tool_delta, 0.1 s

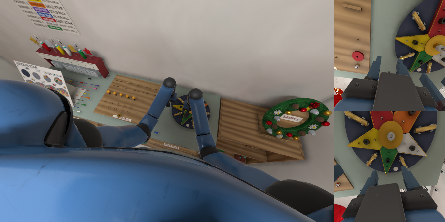R 155 755 368, 0 100 0, 96 0 -27, 68. L 16 755 446, 0 100 0, 96 0 -27, 44. Base. Camera 881, 0 89 45, 100 0 0

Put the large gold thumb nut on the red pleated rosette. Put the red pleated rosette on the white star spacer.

R500500500 L500500500 B499509500
